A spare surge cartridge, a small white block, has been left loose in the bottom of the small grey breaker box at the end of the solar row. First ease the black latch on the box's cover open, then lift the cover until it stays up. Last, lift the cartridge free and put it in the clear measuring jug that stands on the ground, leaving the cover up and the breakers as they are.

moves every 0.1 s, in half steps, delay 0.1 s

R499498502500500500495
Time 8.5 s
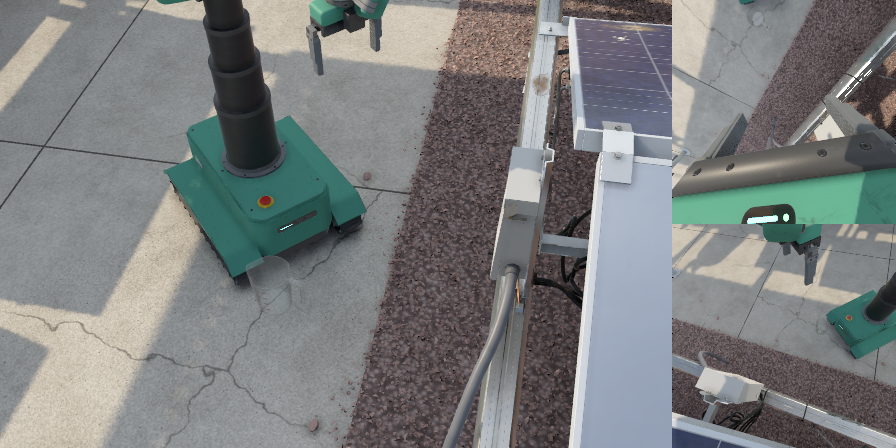C548 R489718547500600499586500551110e464621592

R506496497500502496500
R516496489501506487485
R528498480504510477500
R538500471504512470491
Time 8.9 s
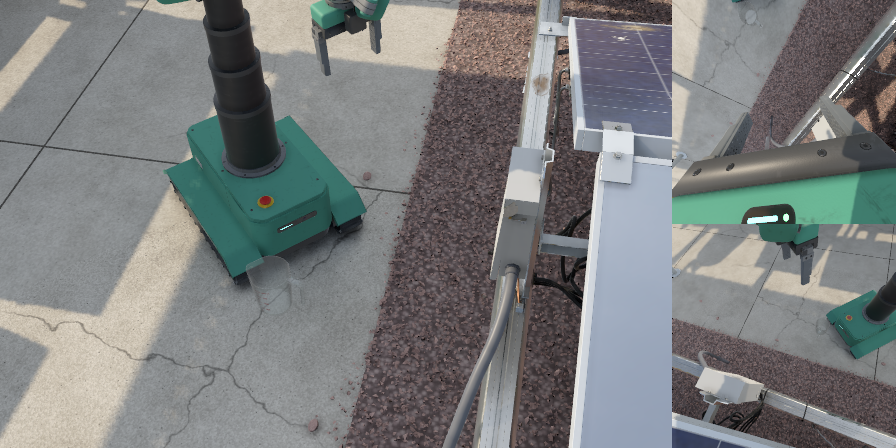C548 R492718546507600500587494549095e463622591

R547500467504514465500
R546500469505514464490
R544500468505514464500
R547500467504514463491
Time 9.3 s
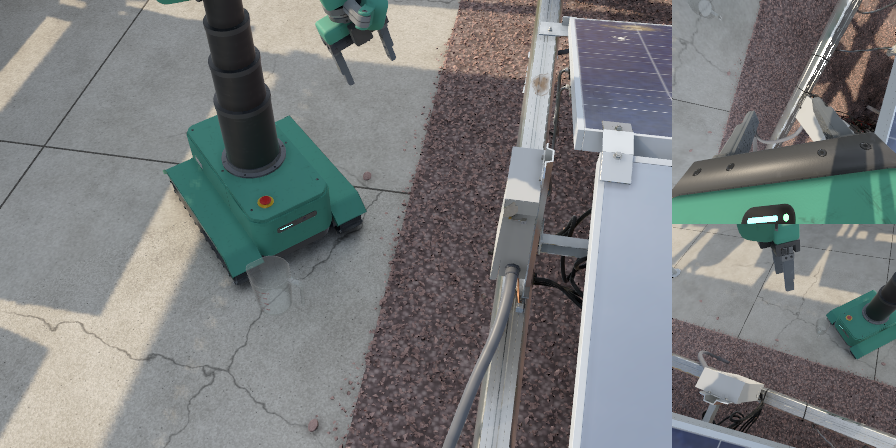C548 R501718539531595503587471540076e456626584

R548498466504516463500
R545496466504516463490
R547496467505516464500
R546498469506514462491
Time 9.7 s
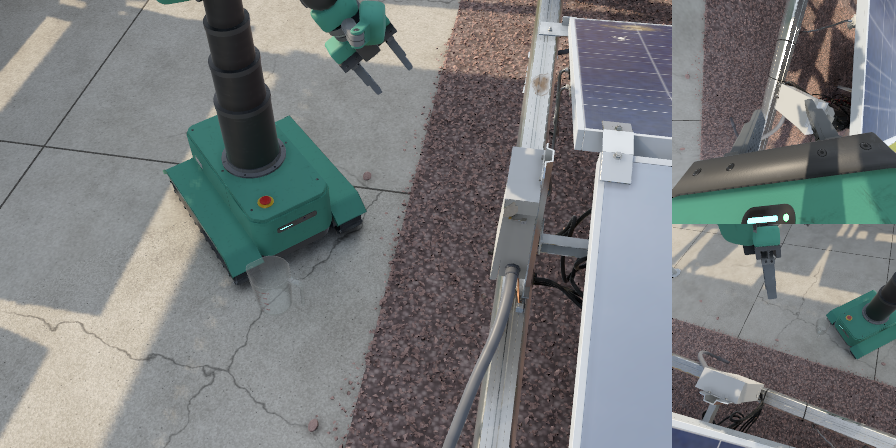C548 R511718531555584501580447529057e451635579

R545498466506514462500
R544494465504516463490
R545494466504516463500
R544496465505516464493
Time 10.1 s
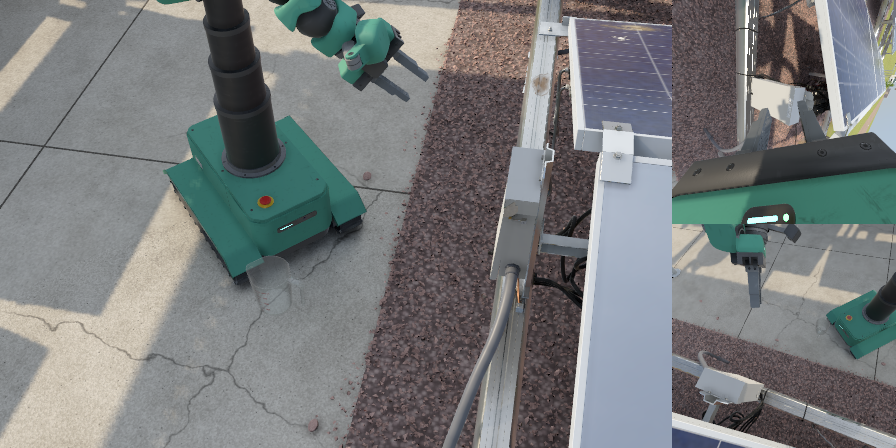C548 R520718524575566497566427519038e450646576

R542494464505516464500
R542494464504516463496
R542494464504516463500
R540492463504516463495
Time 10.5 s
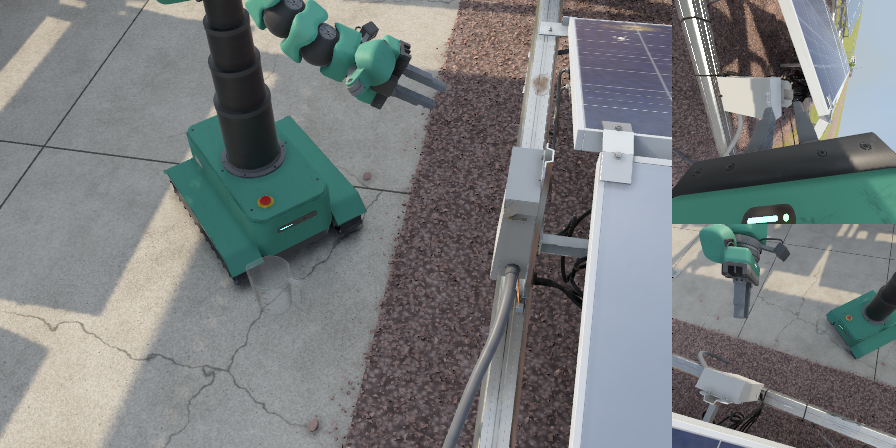C548 R529717516589545491546411509027e452661574

R539492465505516464500
R541494466506516462497
R537494469504514465500
R532494473504512470500
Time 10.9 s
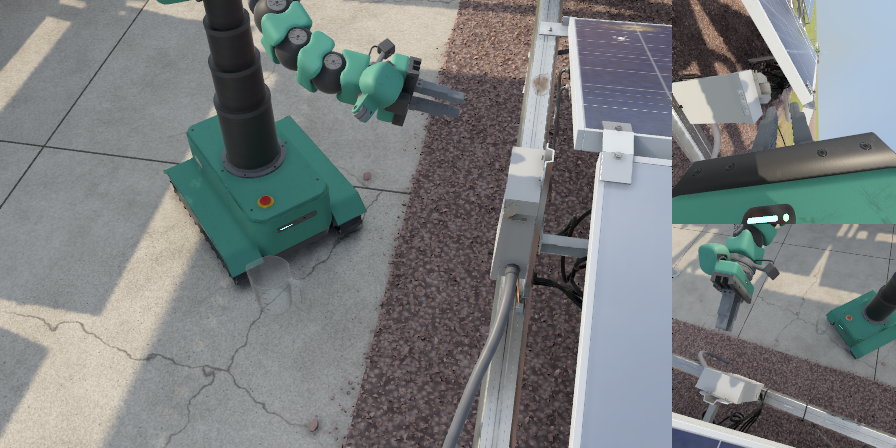C548 R538716508596521482522402502019e457676573

R523494477503510476500
R519496483502508480500
R510498492503506488500
R504496498
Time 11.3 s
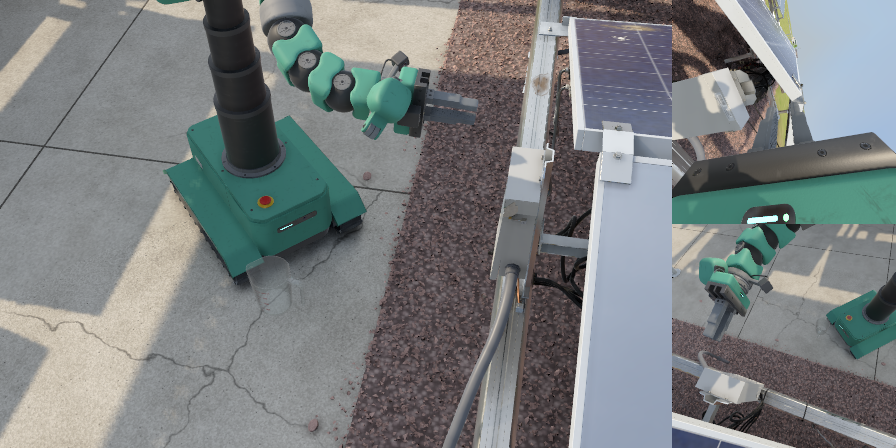C548 R543715503597506477506400499019e461688572

hold
hold
hold
hold
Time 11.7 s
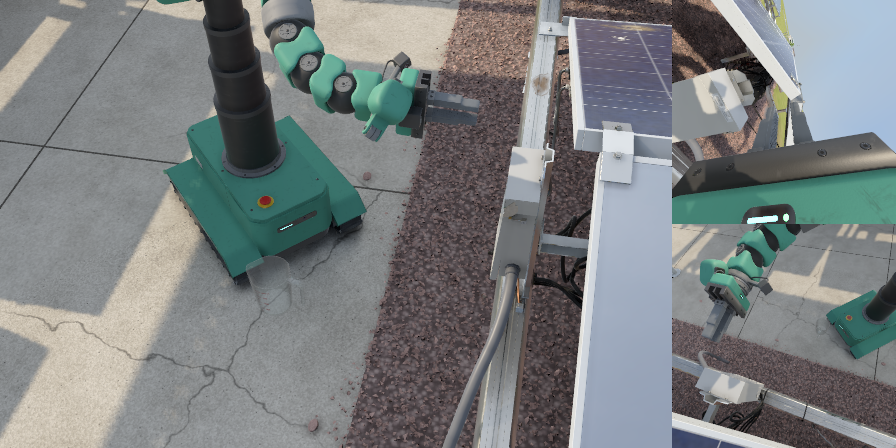C548 R543715503597505476505400498019e462689572

R499496502
R498494503
hold
R499494502
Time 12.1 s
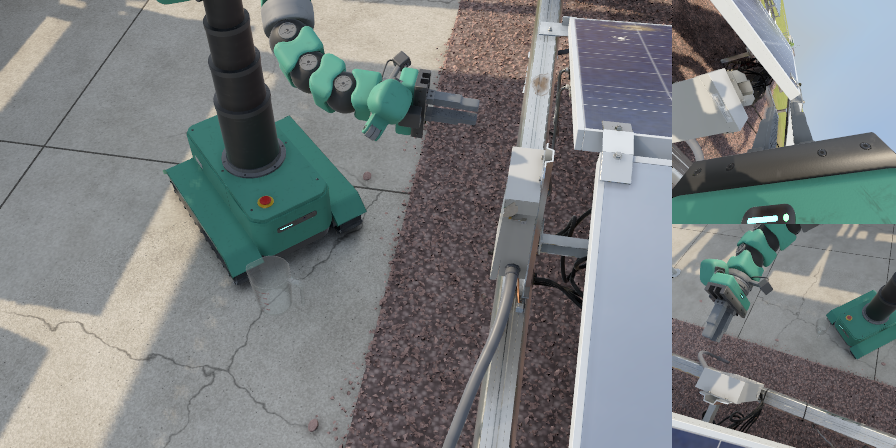C548 R543715503597505476505400498019e462688572

hold
hold
hold
R499502502
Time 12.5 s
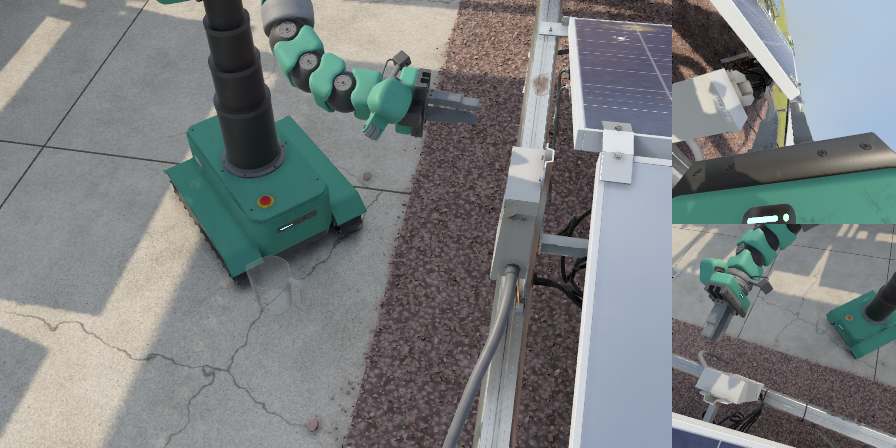C548 R543715503597505476505400498019e462688572

R499508502e500514500
R499516502
R499522502e500528500
R499526502498500499500e502534501
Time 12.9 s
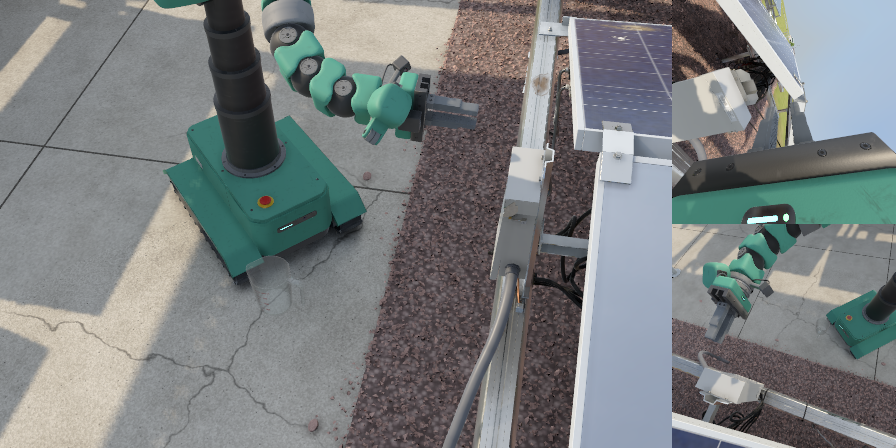C548 R543718503597505476505400498019e462691572

R499540502e500544500
R499542502e498546499
R499548502e501552498
R500552500e501556498
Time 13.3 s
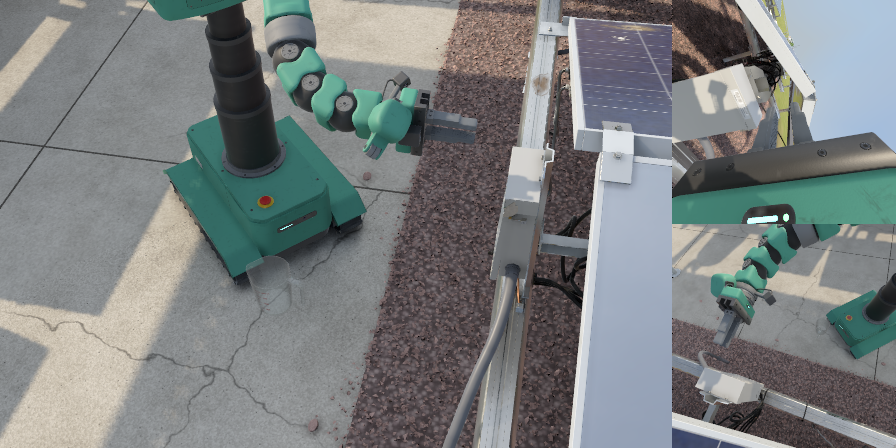C548 R543727503597505476505400499019e462699572

R500550500e501552498
R497540501e500546500
R497536501e500542500
R499542502e502546501
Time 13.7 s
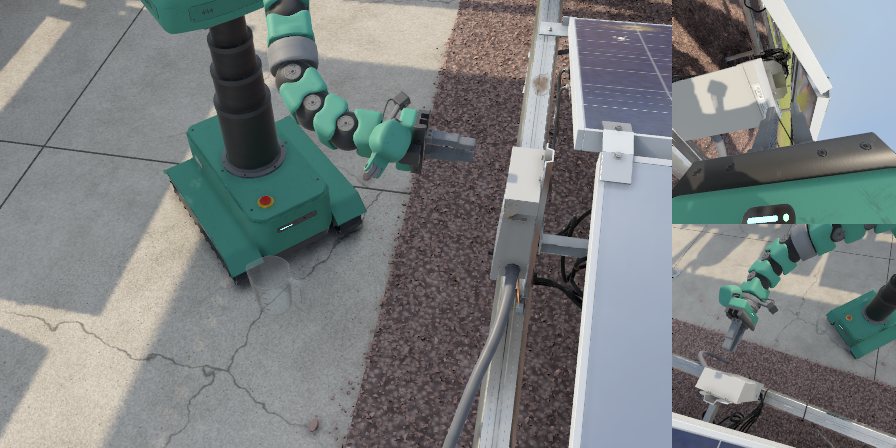C548 R543737503597505476505400499019e462710572

R499544502e502548501
R501542503e502548501
R499542502e500546500
R499542502e500546500
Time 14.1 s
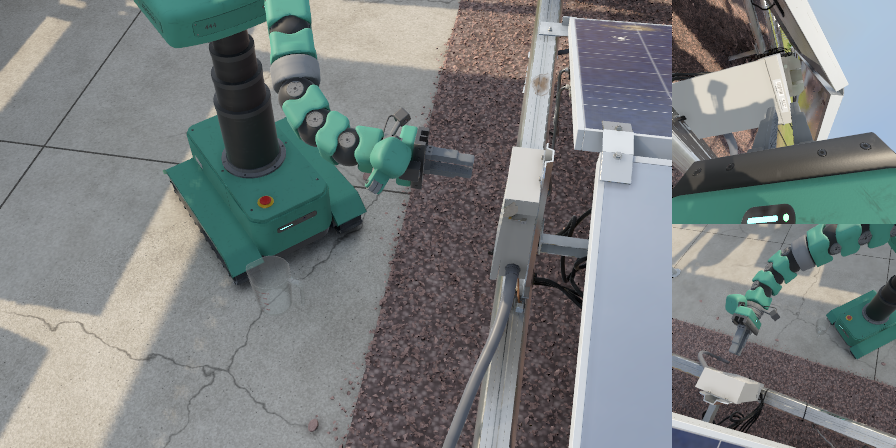C548 R543747503597505476505400499019e462720572

R500544500e499548497
R500544500e501548498
R497544501e500548500
R499544502e500548500
